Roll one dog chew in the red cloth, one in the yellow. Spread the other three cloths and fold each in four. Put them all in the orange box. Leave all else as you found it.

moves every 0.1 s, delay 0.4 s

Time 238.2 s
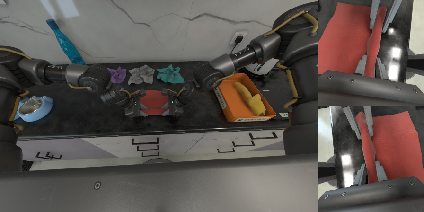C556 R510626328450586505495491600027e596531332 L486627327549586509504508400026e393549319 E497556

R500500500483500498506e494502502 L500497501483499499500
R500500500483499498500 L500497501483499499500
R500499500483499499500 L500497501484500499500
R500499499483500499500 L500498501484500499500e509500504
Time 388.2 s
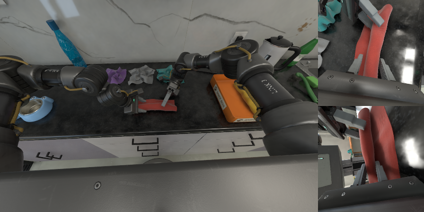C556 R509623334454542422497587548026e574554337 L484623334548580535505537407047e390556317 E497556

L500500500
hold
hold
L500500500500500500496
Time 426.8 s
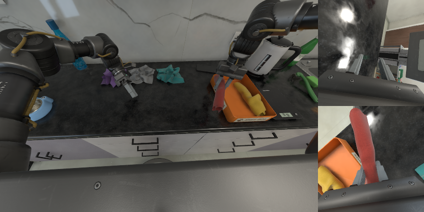C556 R587604349493598481405499531029e624514312 L472611342554559440503427432046e413543327 E497556

R533504502500489500500
R530504501500490499500
R527503502500491499500
R524502502500492500500e506508499
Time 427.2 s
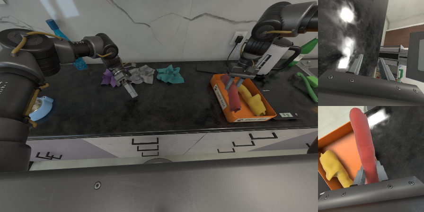C556 R603606350496598480401499513029e626514309 L472611342554559440503427432046e413543326 E497556

R519502501500493500500e506509499
R512501500
hold
R500499500
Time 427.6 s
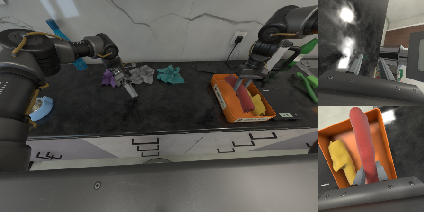C556 R614607351499598480400500500029e628515309 L472611342554559440503427432046e413543327 E497556

hold
hold
hold
hold
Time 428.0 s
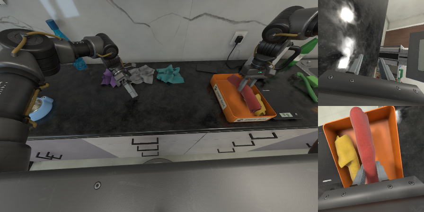C556 R618608351500598480400499495029e629516308 L472611342554559440503427432046e412543327 E497556

hold
hold
hold
hold
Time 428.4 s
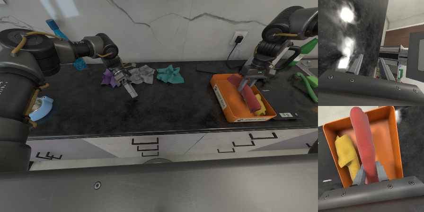C556 R618608351500598480400499496029e629516308 L472611342554559440503427432046e413543327 E497556

hold
R499502500
R499504501
R499505502
R499505503
R499505502
R499505502500499500500
R499505502
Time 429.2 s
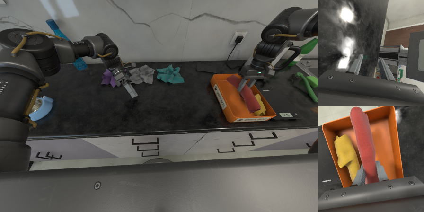C556 R618609351500598480400500496029e629517309 L472611342554559440503427432046e413543327 E497556

R499506502
R499506502
R499505502
R500505502
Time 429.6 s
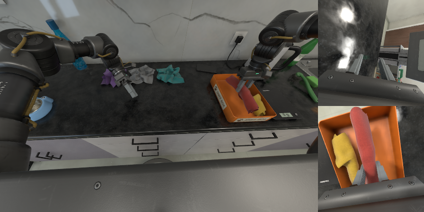C556 R618611352501598480400499495029e628518310 L472611342554559440503427432046e413543327 E497556

R500506501
R500506501
R499506502
R499505502
